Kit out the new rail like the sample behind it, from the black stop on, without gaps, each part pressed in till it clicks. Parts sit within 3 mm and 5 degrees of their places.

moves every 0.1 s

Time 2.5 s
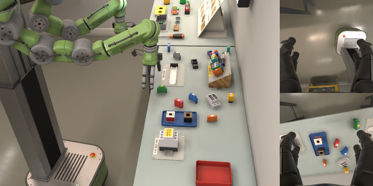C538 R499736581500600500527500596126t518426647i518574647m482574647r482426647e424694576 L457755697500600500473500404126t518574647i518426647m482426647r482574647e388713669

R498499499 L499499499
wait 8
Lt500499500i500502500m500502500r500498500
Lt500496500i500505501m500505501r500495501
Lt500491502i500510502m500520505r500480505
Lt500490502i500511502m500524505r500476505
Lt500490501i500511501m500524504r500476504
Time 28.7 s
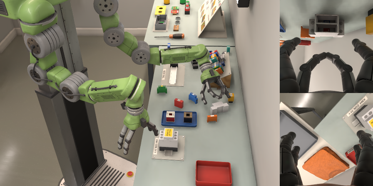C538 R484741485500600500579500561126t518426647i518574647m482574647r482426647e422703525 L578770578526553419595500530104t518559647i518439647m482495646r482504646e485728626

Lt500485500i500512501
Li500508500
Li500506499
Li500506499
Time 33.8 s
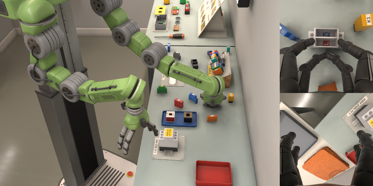C538 R484741485500600500579500561126t518426647i518574647m482574647r482426647e422703525 L573780581511584552598500478045t518530646i518469646m482496646r482505646e502711590

hold
hold
Lt500513500i500499500
Lt500525499i500483501
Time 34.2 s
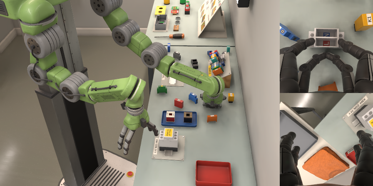C538 R484741485500600500579500561126t518426647i518574647m482574647r482426647e422703525 L572780580511584552598500478049t518534646i518469646m482496646r482505646e502711590

Lt500528499
L499500501t500521498i500482501
Lt500499500i500493499
Lt500489501i500501499
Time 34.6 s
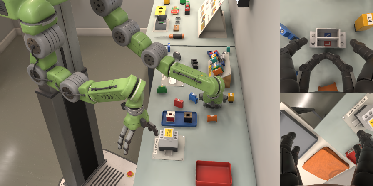C538 R484741485500600500579500561126t518426647i518574647m482574647r482426647e422703525 L573781581511584553598500478087t518555645i518452647m482496646r482505646e502711590

Lt500488502i500504500
Lt500493501
hold
hold
hold
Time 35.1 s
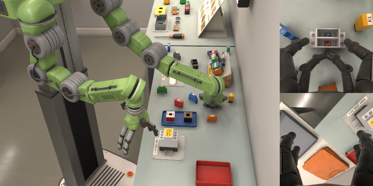C538 R484741485500600500579500561126t518426647i518574647m482574647r482426647e422703525 L573781581511584553598500478073t518545646i518455647m482496646r482505646e502711590

L499493501
L499486501498500500500
L499478501492500502500
L499473503485500503500e496506517
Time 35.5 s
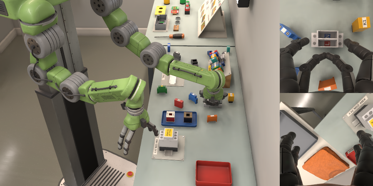C538 R484741485500600500579500561126t518426647i518574647m482574647r482426647e422703525 L573774580510588546598500478073t518545646i518456647m482495646r482505646e501711592

L500476505477499505500e498506524
L501484506471499507500e500504529
L502491507468500507500e504504531
L502496508468500507500
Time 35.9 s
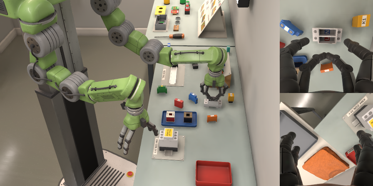C538 R484741485500600500579500561126t518426647i518574647m482574647r482426647e422703525 L573769582502600507598500478073t518545646i518456647m482496646r482505646e500714603

L502500508471500506500
L502502506475500505500
L500503504483500504500
L499502503489499502500
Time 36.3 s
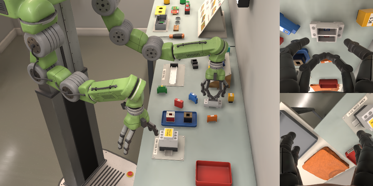C538 R484741485500600500579500561126t518426647i518574647m482574647r482426647e422703525 L574770583495597476598500478073t518545646i518456647m482496646r482505646e501716613

L499501501495499501500
hold
hold
hold
L499503501t500495500i500505500m500500501r500500501
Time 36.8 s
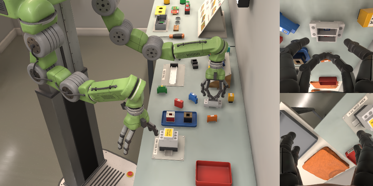C538 R484741485500600500579500561126t518426647i518574647m482574647r482426647e422703525 L574770583494596474598500479073t518545646i518456647m482496646r482505646e501716614

L499508501m500499501r500501501
L499513501t500495500m500499501
L499515500t500495500i500505500
L498514500t500495500i500505500
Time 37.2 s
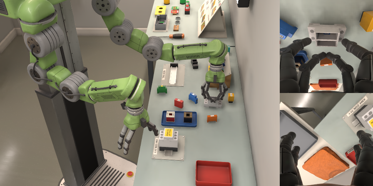C538 R484741485500600500579500561126t518426647i518574647m482574647r482426647e422703525 L574775583494596474598500479063t518539646i518460647m482493647r482507647e501717614

L499509500t500495500i500505500
Lt500495500i500505500
L499500501t500495500i500505500
Lt500495500i500505500m500502499
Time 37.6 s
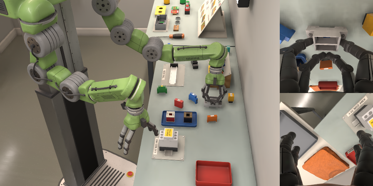C538 R484741485500600500579500561126t518426647i518574647m482574647r482426647e422703525 L574778583494596474598500479051t518533647i518466647m482493647r482507647e501718614

Lt500495500i500505500r500498499
Lt500494499i500510498m500509496r500491496
L499499500499501500500t500482495i500527491m500525485r500475485
Lt500471489i500543481m500538472r500462472
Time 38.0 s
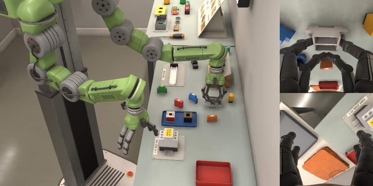C538 R484741485500600500579500561126t518426647i518574647m482574647r482426647e422703525 L574778583494596473598500478046t518531646i518468646m482495646r482505646e501718615

L499499500500500500500t500468487i500545479m500540469r500459469
Li500545479m500540469
Lt500468487
L498497500
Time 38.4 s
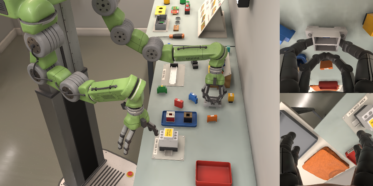C538 R484741485500600500579500561126t518426647i518574647m482574647r482426647e422703525 L574778583494596473598500479045t518530646i518469646m482495646r482505646e501718615

L498493501500499500500
L498487502501497499500
L496476507503491499500
L492469513505484500500
